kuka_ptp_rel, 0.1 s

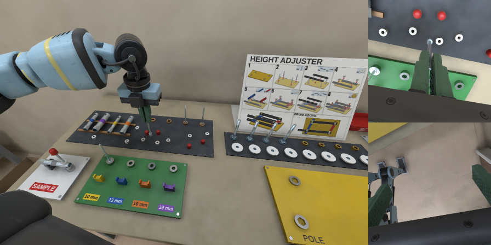R joints 58 125 -10 108 126 -98 10, 322 -500 1098, 0 0 -100, 0 -100 0, 110. L joints 131 49 -91 102 -83 94 -116, 521 259 925, 1 0 -100, 19 -98 0, 4. Torso joints 334. Base. Head 18 43. Camera 217 26 1240, 70 23 -68, 31 -95 0

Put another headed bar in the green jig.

R: PTP_REL {A1 -0.07, A2 -0.01, A3 0.03, A4 -0.01, A5 -0.01, A6 0.02, A7 0.01}
L: PTP_REL {A1 0.41, A2 2.99, A3 0.10, A4 5.30, A5 0.47, A6 0.02, A7 2.34}
L: GRIP(0.3)
